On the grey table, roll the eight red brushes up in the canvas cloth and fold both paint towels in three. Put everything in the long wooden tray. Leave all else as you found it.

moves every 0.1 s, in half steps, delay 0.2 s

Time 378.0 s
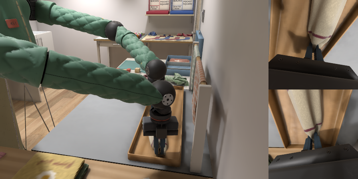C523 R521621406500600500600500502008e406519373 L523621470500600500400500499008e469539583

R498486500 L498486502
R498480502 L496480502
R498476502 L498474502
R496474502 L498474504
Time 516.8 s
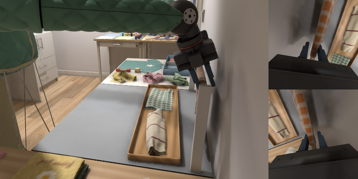C523 R555560404542591502589460480029e408498374 L566560452537591481411540520029e470503567

hold
hold
hold
hold
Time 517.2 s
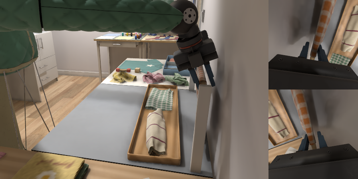C523 R555560404542591502589460480029e408498374 L566560452537591481411540520029e470503567

hold
hold
R500492502500500500495 L500494504500498498495
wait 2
L502492504
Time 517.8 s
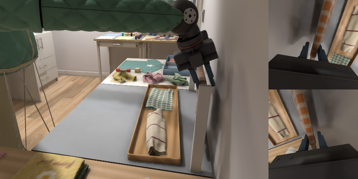C523 R554560404541591502590460480025e408498374 L565560452537591482411540520026e470503567

R502492502
hold
R502492502498500498494 L500492504498500500494
R500492502
R500492502500500498492 L502492504500500498494
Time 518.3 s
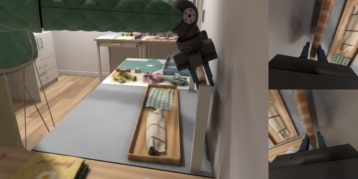C523 R554560404541591502590460480026e408498374 L565560452537591482411540520023e470503567

L500494506500500498500
R502492502500500498494 L502492504500500498495
L500494504
R500494502 L500494506498500498495
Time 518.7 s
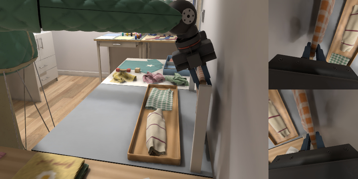C523 R554560404541591502590460480018e407498373 L564561452537591481411540520018e470503567

R498494504 L498494506
hold
hold
hold
